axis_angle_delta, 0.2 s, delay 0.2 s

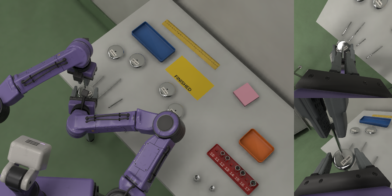R 529 -89 938, 87 -2 -50, -3 -100 0, 70. L 530 -90 1032, 0 0 -100, -26 -96 0, 16. Camera -253 -291 2643, 41 -2 -91, 4 -100 4

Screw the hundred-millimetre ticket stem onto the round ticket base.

right position: 0.0 0.0 0.1; rotation: 0.06 -1.00 0.00 0.1; gripper: 6.0
left position: 0.0 0.0 0.1; rotation: 0.00 0.00 1.00 63.7
